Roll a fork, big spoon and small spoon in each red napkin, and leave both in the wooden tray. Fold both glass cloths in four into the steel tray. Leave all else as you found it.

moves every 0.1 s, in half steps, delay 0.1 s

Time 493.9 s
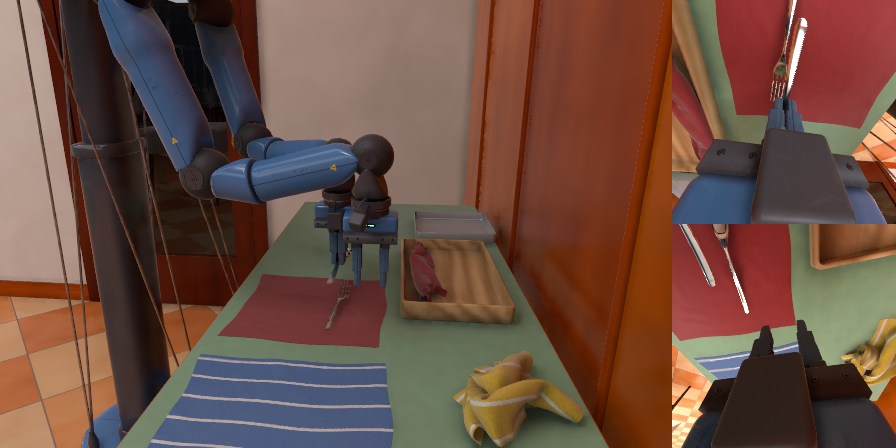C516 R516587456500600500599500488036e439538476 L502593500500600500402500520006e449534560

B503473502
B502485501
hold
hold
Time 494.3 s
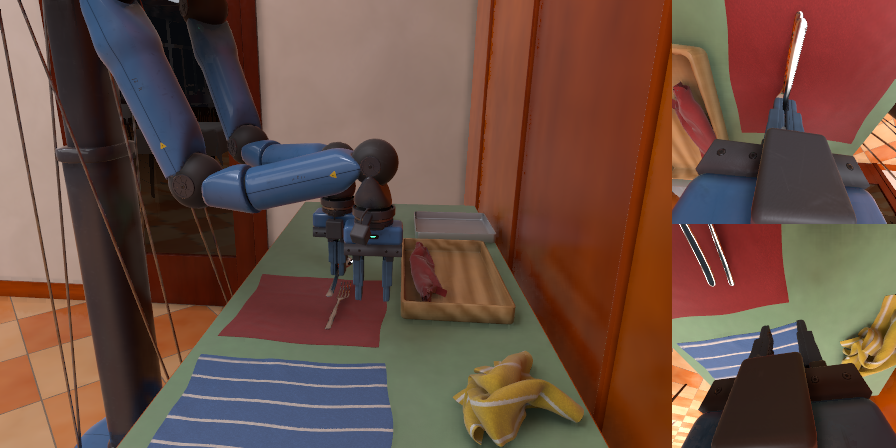C516 R516587443500600500599500488036e439538464 L502593487500600500402500520006e448534548

hold
hold
hold
hold
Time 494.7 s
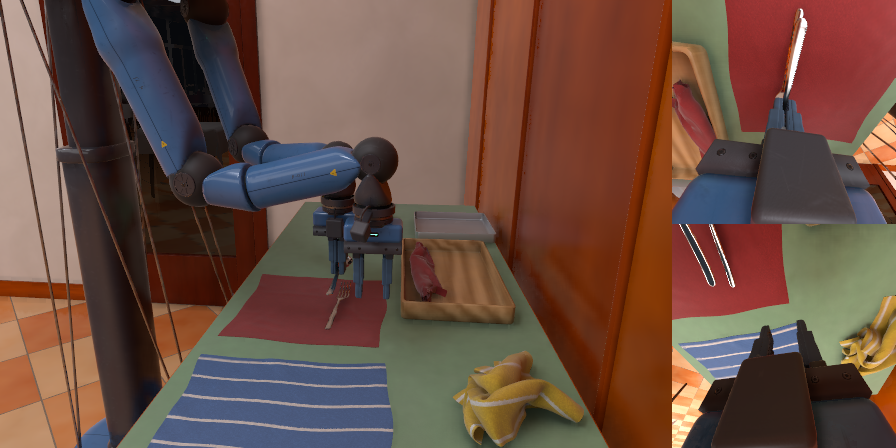C516 R516586445500600500599500488036e439538464 L502593489500600500402500520006e448534548

L499508497
L499516497
L498520495
L497524490
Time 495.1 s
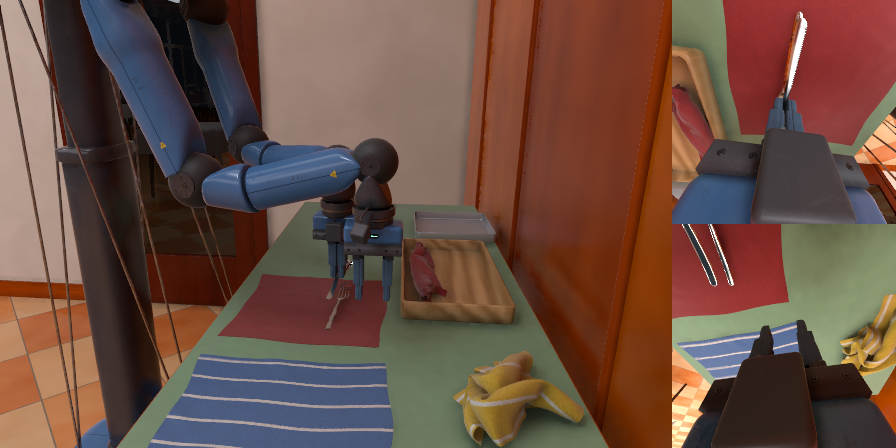C516 R516586444500600500599500488036e439538464 L501596487500600500402500520006e449534547

L498528489500502500500
L500528489
L498526493
L499522497
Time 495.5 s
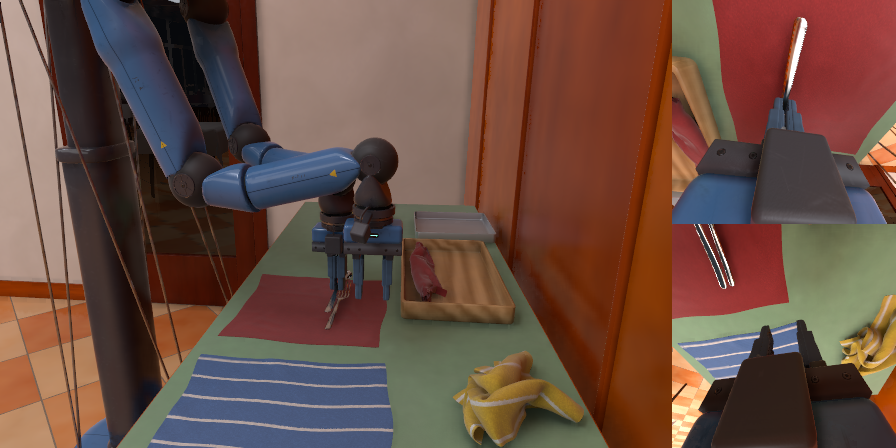C516 R516586444500600500599500488036e439538464 L501602485500600500402500521006e450533545

L500518500
L500516500
L500512500
L500510500501500498522
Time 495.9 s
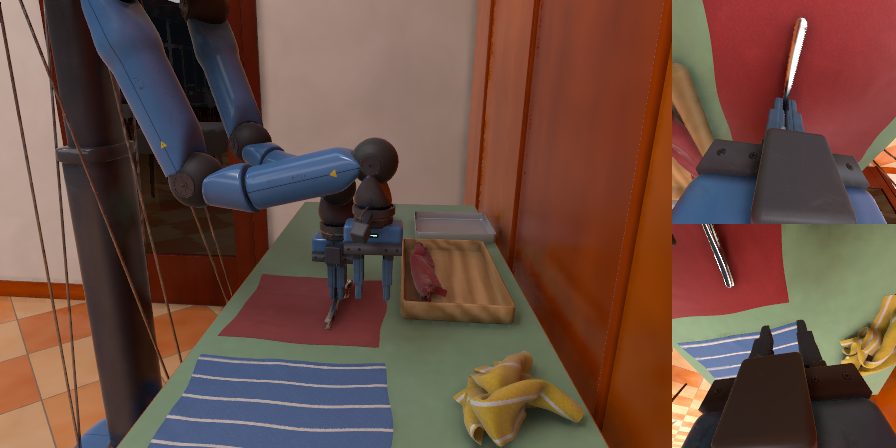C516 R516586444500600500599500488036e439538464 L501606485500600500402500521006e450532544

hold
L498500499500500500500
hold
hold
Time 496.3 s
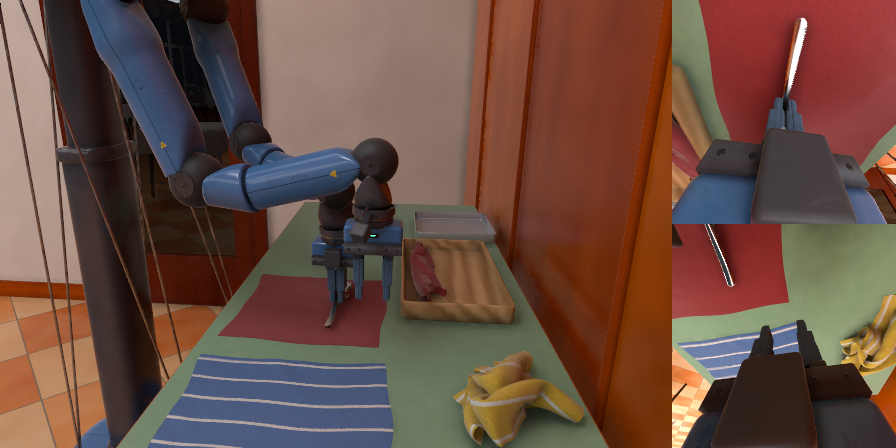C516 R516586444500600500599500488036e439538464 L501607485500600500402500521008e450532544

hold
hold
hold
L501486503
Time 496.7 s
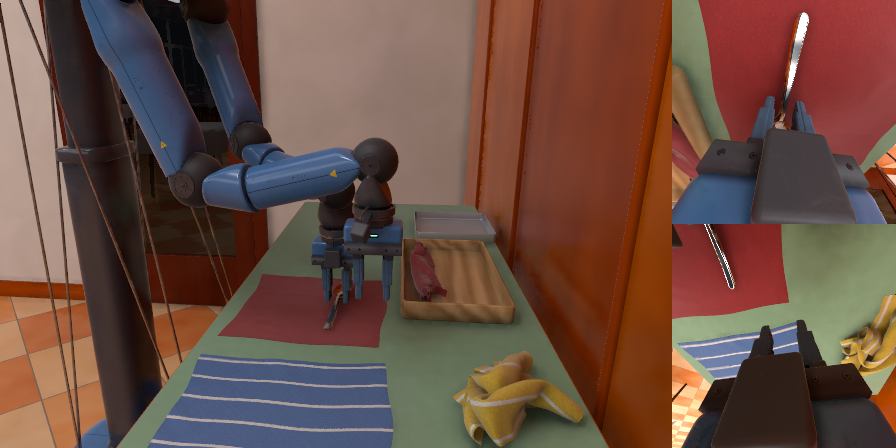C516 R516586444500600500599500488036e439538464 L501607485500600500402500521028e450532544

L500470506
L499460508
L500458511
L502464511
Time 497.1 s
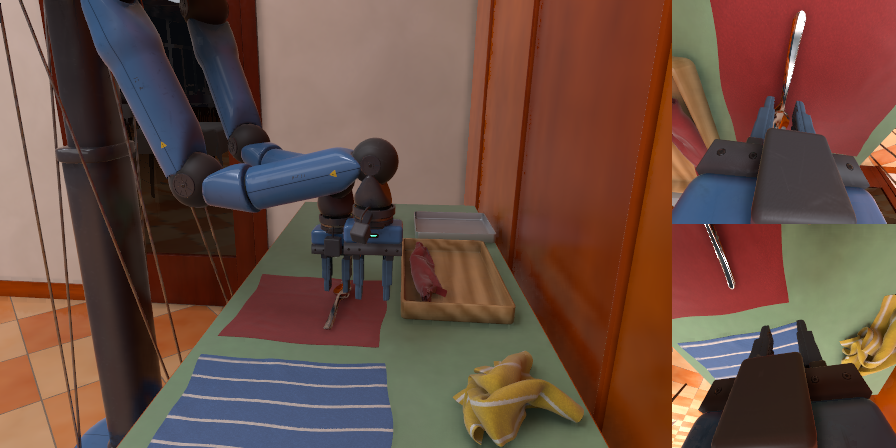C516 R516586444500600500599500488036e439538464 L501599487500600500402500521028e449534547

L502474511
L501486515
L503496522
L504500531
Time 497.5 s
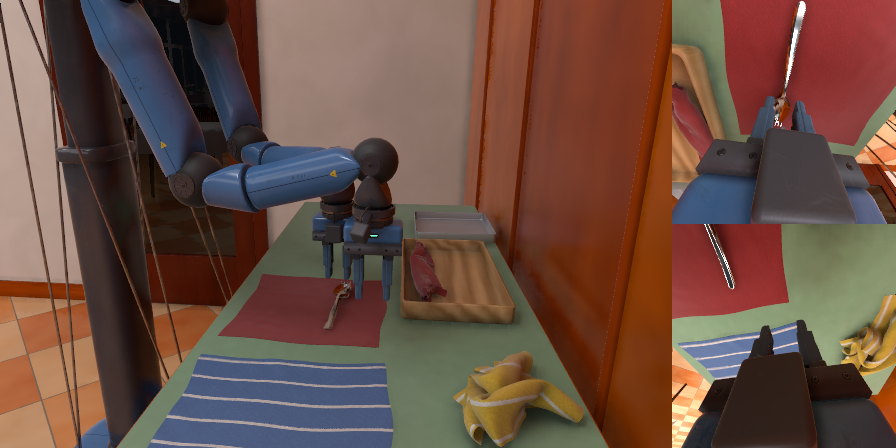C516 R516586444500600500599500488036e439538464 L502596490500600500402500521028e448535549

L505500540
L506500549
L508500556
L510500563500498500500
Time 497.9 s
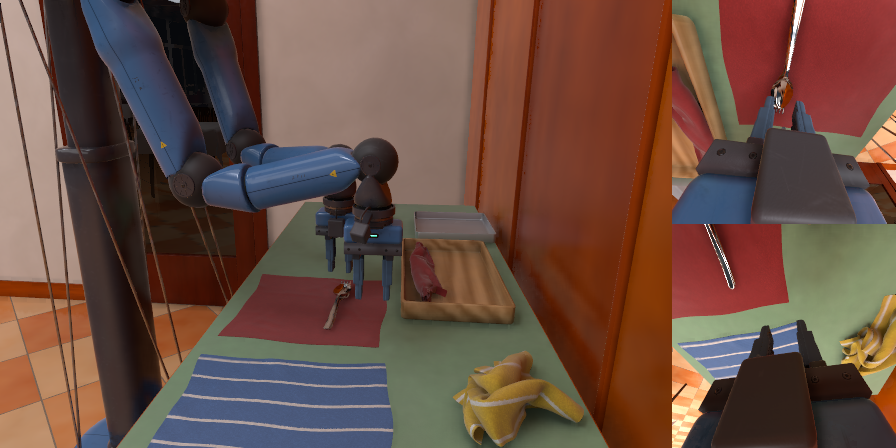C516 R516586444500600500599500488036e439538464 L503596499500600500402500521028e446537554

L510500569
L510500575
L510500582
L512500587500498500500
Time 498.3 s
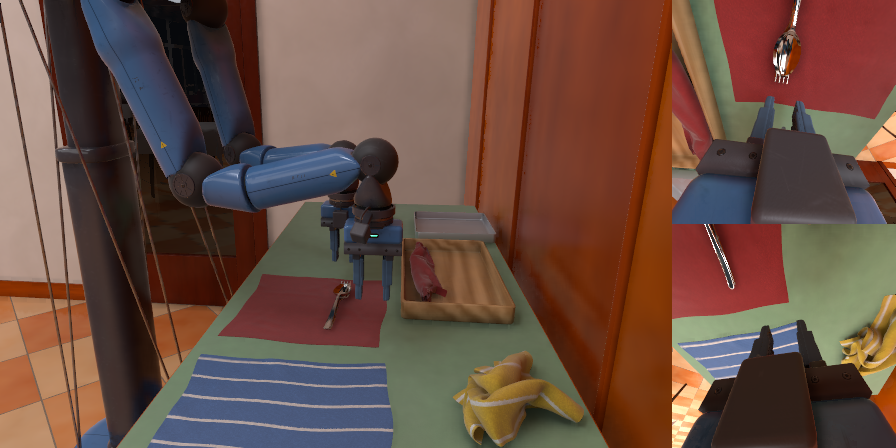C516 R516586444500600500599500488036e439538464 L505596515500600500402500520028e442540562

L513500589
L514500594502498501500
L514500598
L516500601503498499500
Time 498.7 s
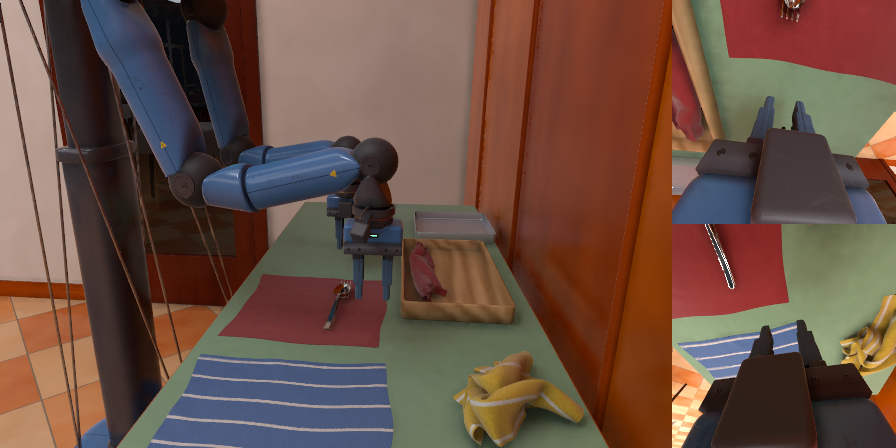C516 R516586444500600500599500488036e439538464 L509596538500600500402500518028e436543572

L515500603
L514500605500498500500
L514500606
L515500607502498501500
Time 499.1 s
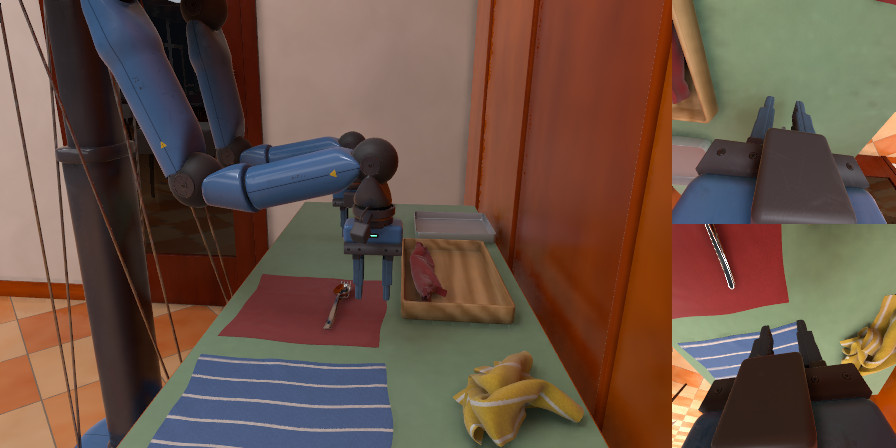C516 R516586444500600500599500488036e439538464 L512596562500600499401500517028e433544577

L518498606503496499500
L518498606
L516500605
L516500605502498501500
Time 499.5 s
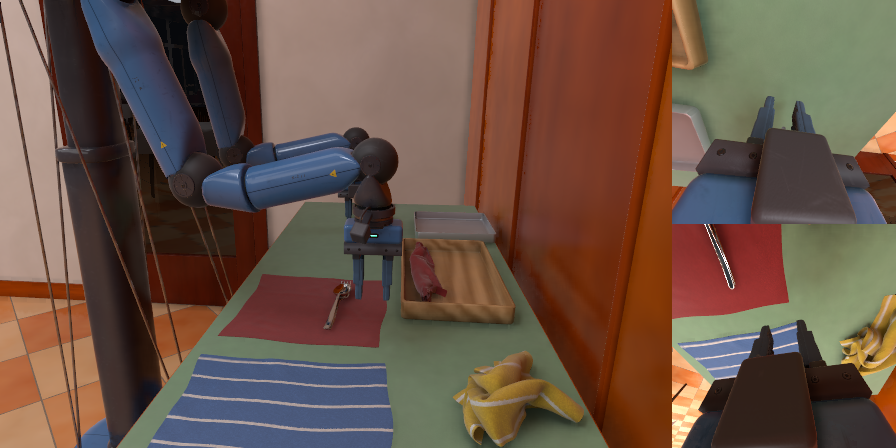C516 R516586444500600500599500488036e439538464 L515596583500600499401500515028e435544579

L517498603
L516498599
L515500596503498499500
L516500593
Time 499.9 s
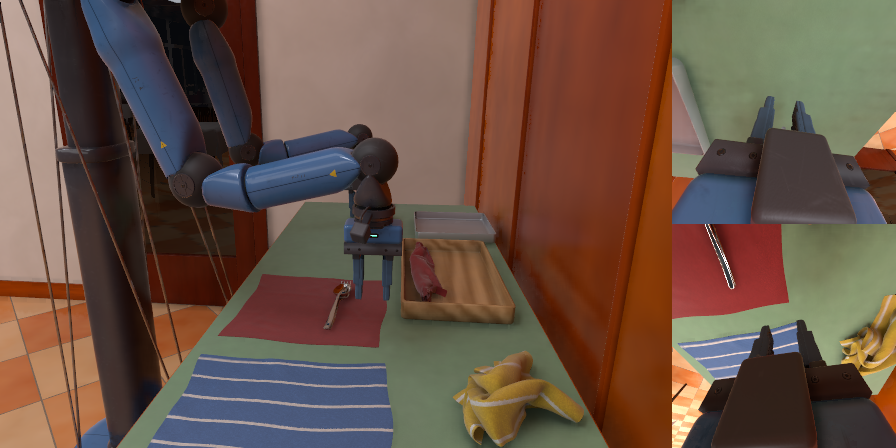C516 R516586444500600500599500488036e439538464 L518596605500600500401500514028e440542584

L514498587500498500500
L511498582500498500500
L511498578
L511498572502498501500
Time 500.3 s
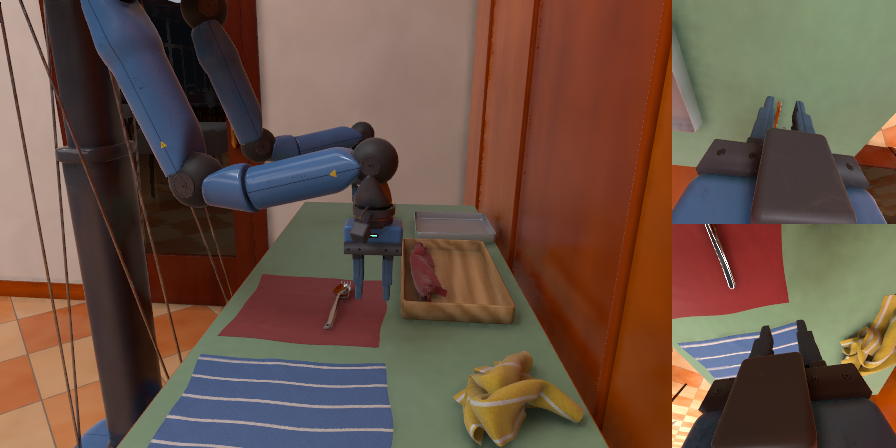C516 R516586444500600500599500488036e439538464 L521596627500600499401500513028e449539593

L511498565
L509498558
L507498551
L504500542
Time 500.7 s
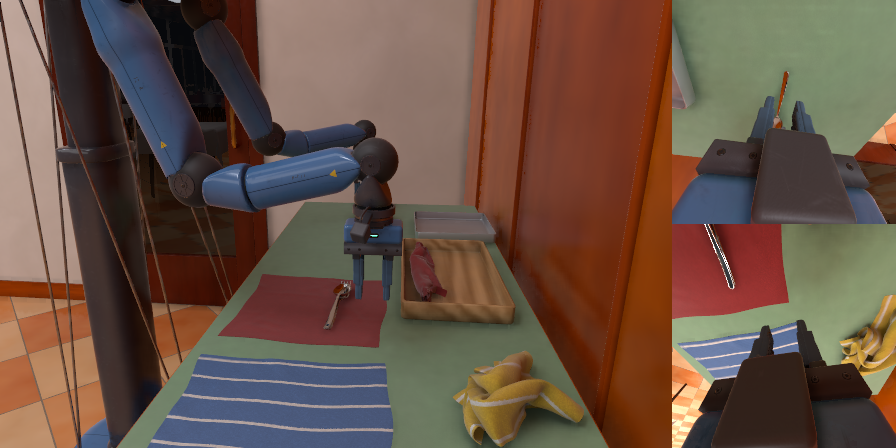C516 R516586444500600500599500488036e439538464 L523596639500600500401500512028e453536598

L504500531
L502498518501498498500
hold
hold
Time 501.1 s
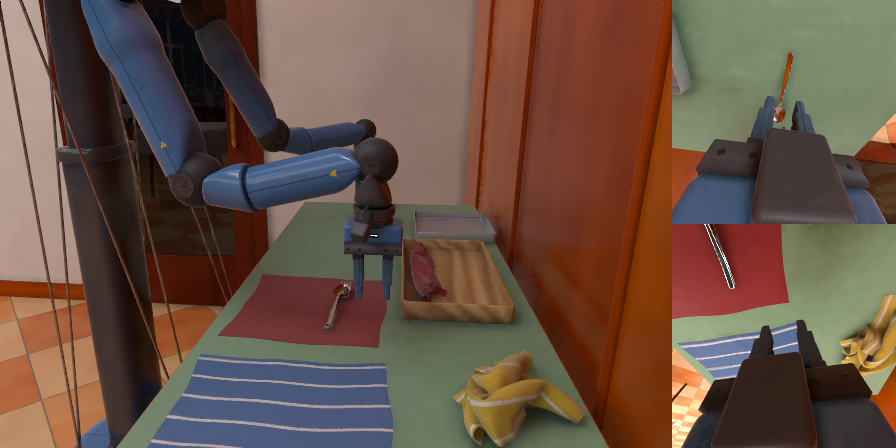C516 R516586444500600500599500488036e439538464 L524595644500600500401500511028e456534602

L501500498
hold
L499508502
L499516502500502500500
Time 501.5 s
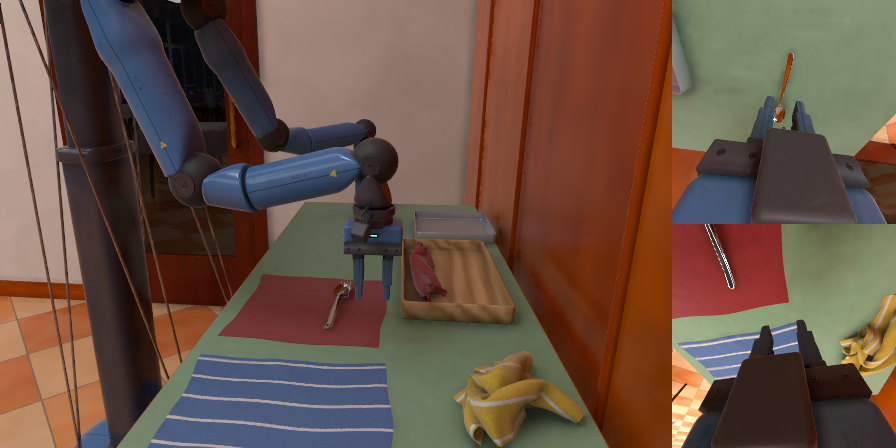C516 R516586444500600500599500488036e439538464 L524596644500600500401500511028e456534602

L501522503
L502526505500502500500
L501530504
L501530504502502501500
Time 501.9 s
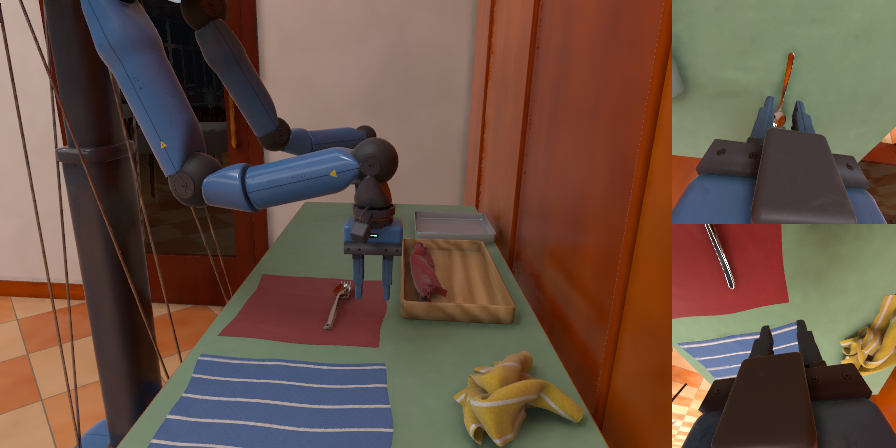C516 R516586444500600500599500488036e439538464 L524602645500600500401500513028e457534603

L502528505502504501500
L502526505
L499522504
L499516502500502500500
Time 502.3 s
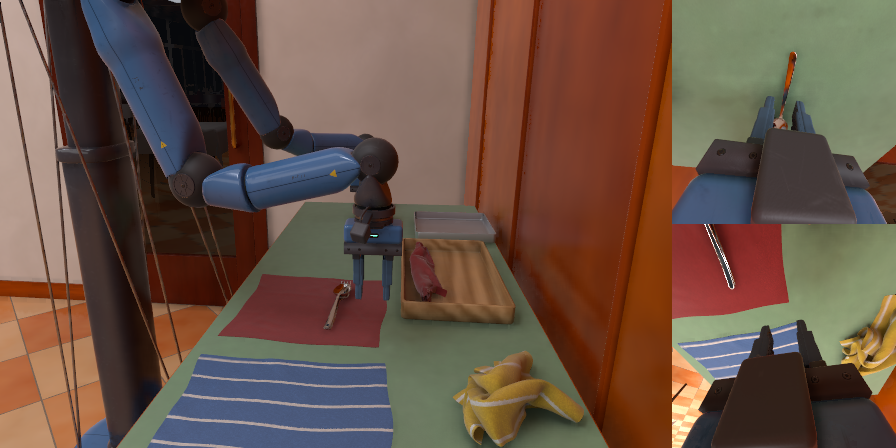C516 R516586444500600500599500488036e439538464 L524608646499600500401499514028e459533604

L501508503
hold
hold
hold
hold
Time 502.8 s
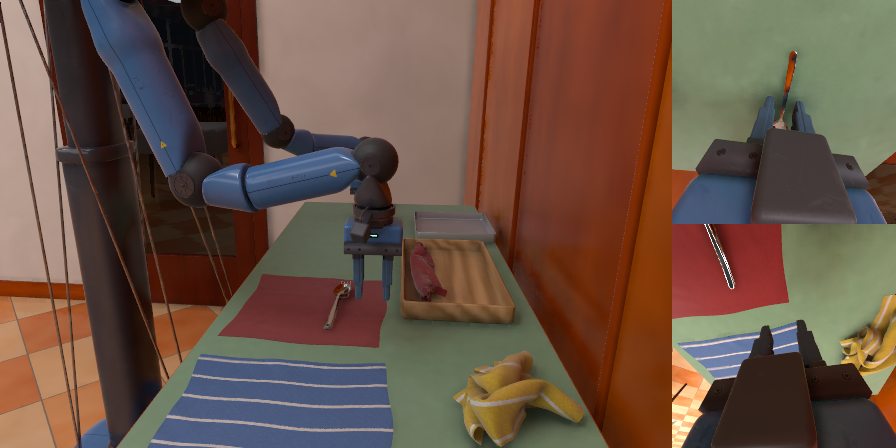C516 R516586444500600500599500488036e439538464 L524610646500600500401499515028e459532604

L498500499500500500494
hold
L500500500500500500494
hold
L500498500500500500494
hold
L500500500500500500494
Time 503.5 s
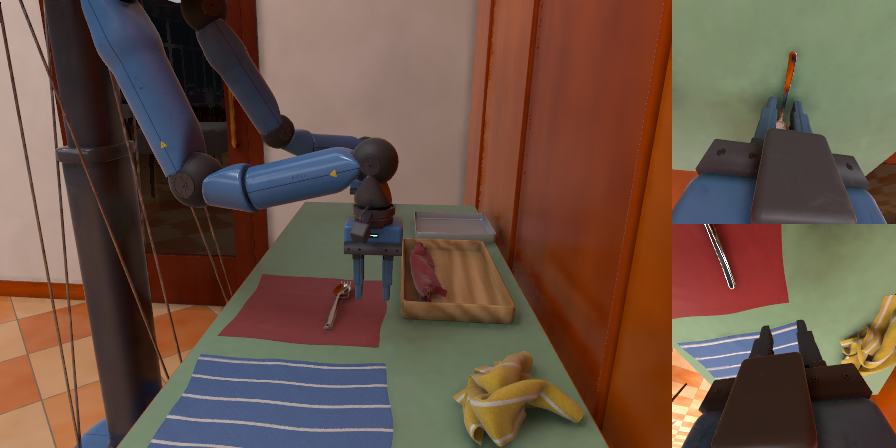C516 R516586444500600500599500488036e439538464 L524609646500600500401499515022e459532604

hold
L500498500500500500494
hold
L500500500500500500497
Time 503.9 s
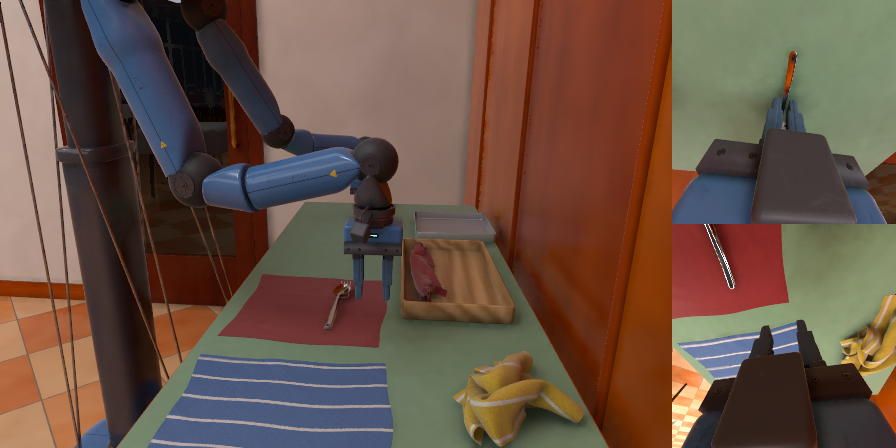C516 R516586444500600500599500488036e439538464 L524609646499600500401499515010e459532604

hold
L498500499500500500497
hold
hold
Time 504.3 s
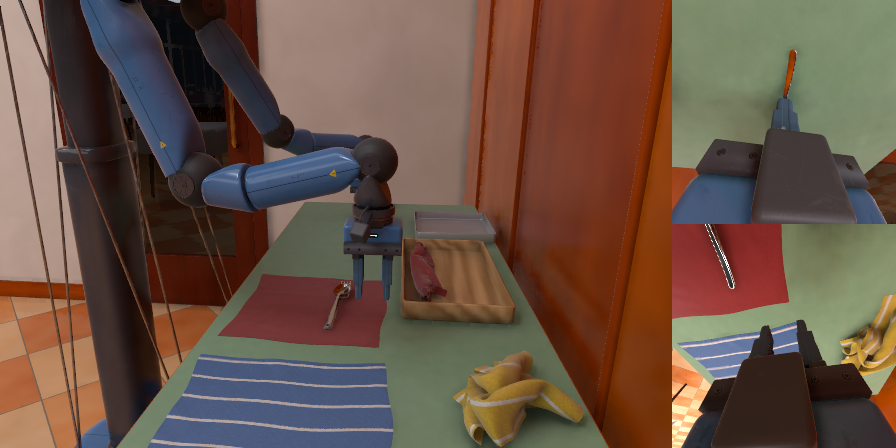C516 R516586444500600500599500488036e439538464 L524608646500600501401500515000e459532604

hold
hold
hold
L500500500500500500500
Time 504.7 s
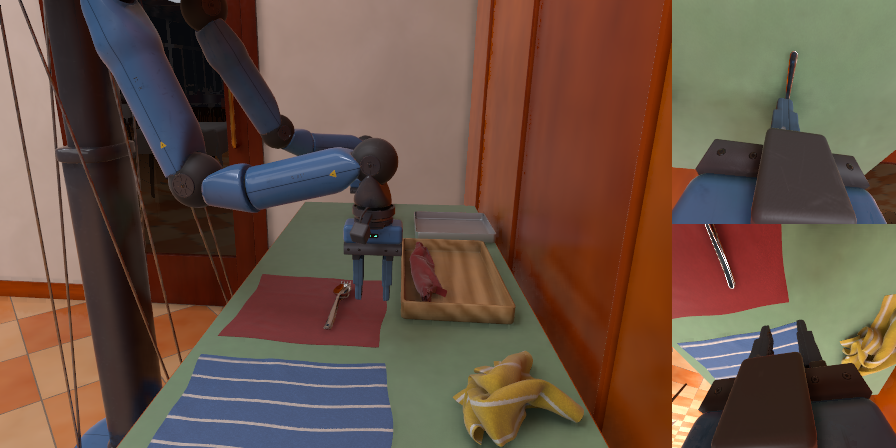C516 R516586444500600500599500488036e439538464 L525609646500600501401500515000e459532604

hold
hold
hold
hold
L499498502500500500514
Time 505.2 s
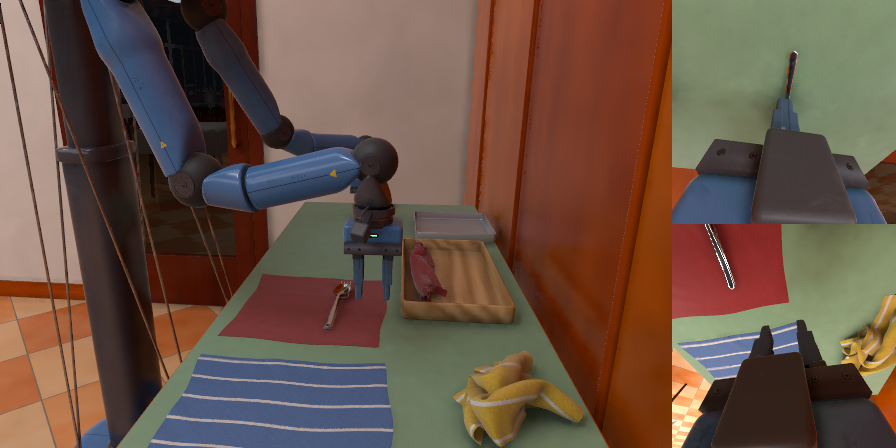C516 R516586444500600500599500488036e439538464 L525609646500600501401500515000e459532604

L499496502500500500528
L500494500
L500494500
L500496500
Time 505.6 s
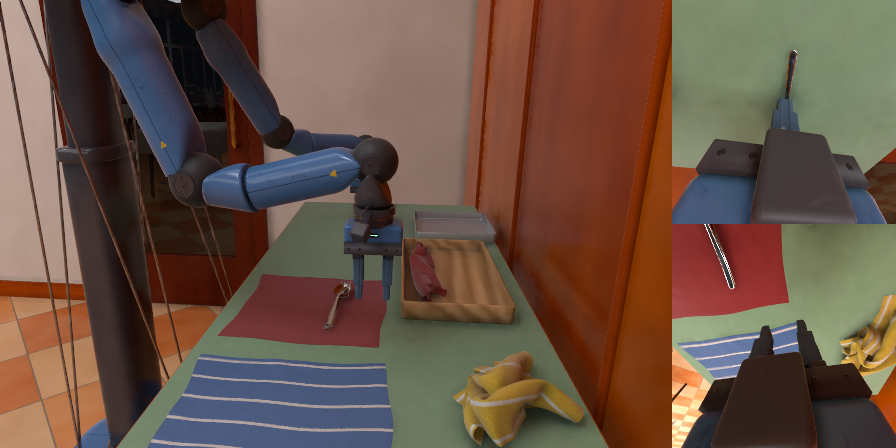C516 R516586444500600500599500488036e439538464 L525608647500600501401500515005e459532604

hold
hold
hold
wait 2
L498502499500498500500
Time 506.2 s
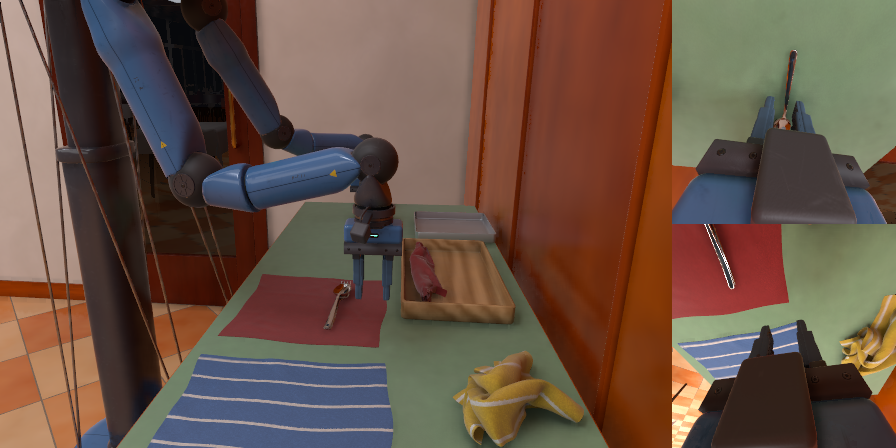C516 R516586444500600500599500488036e439538464 L525607647500600501401500515028e459532604

L498506499500496500500
L496508499498496499500
L496508499498496499500
L496508499500496500500
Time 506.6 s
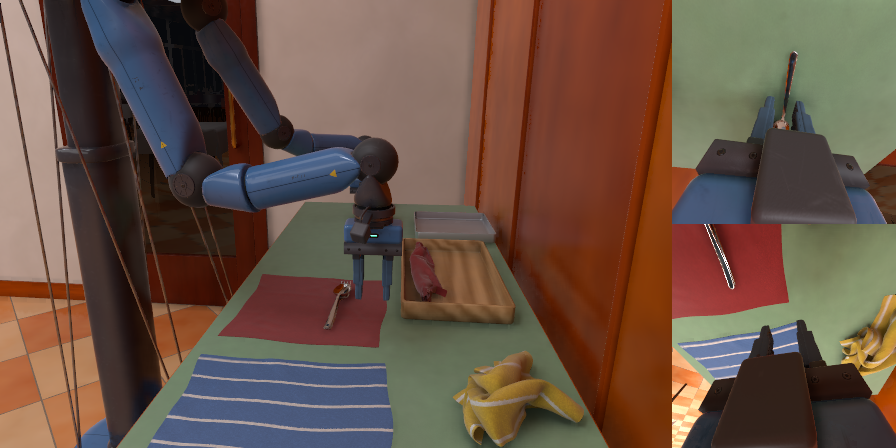C516 R516586444500600500599500488036e439538464 L524609646500600500401500512028e459532604

L498506499500496500500
L499504497
hold
hold
